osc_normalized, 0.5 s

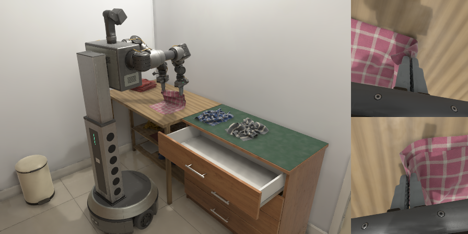R 617 -96 897, 7 0 -100, -100 -3 -7, 4. L 600 97 899, 4 0 -100, 100 3 4, 2. Base. Camera -1018 -1521 1670, 67 61 -41, 67 -74 -2

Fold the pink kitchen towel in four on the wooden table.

[-0.382, 0.000, -0.093, -0.009, 0.080, -0.017, 0.95, -0.306, -0.002, -0.107, 0.001, 0.044, -0.014, 0.95, 0.000, 0.000, 0.000]
